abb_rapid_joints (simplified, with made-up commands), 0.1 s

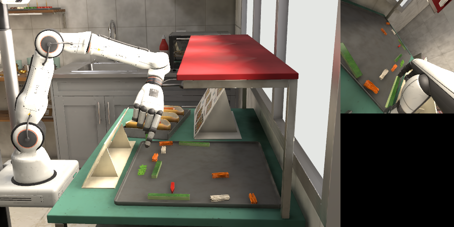R joints -17 12 98 -71 113 63, 516 15 52, -27 -4 -96, 12 -99 0, 77, tips 21 0 177, 21 133 178, 9 63 90, -14 60 80, -31 59 73. Torso joints 341. Base. Camera 720 -1406 540, -8 96 -27, 100 8 -2
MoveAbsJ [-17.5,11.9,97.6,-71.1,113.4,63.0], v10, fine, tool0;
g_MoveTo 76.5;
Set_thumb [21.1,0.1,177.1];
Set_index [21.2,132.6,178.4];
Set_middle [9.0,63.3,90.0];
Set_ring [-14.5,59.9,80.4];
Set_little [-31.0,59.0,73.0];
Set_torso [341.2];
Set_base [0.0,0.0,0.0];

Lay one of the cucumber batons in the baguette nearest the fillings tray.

MoveAbsJ [-21.6,8.8,100.0,-71.0,109.7,60.9], v200, fine, tool0;
g_MoveTo 61.5;
Set_thumb [21.5,6.5,177.9];
Set_index [21.6,126.2,179.3];
Set_middle [8.9,64.0,89.1];
Set_ring [-14.6,60.9,79.4];
Set_little [-30.4,59.0,72.8];
Set_base [0.0,-0.1,0.0];
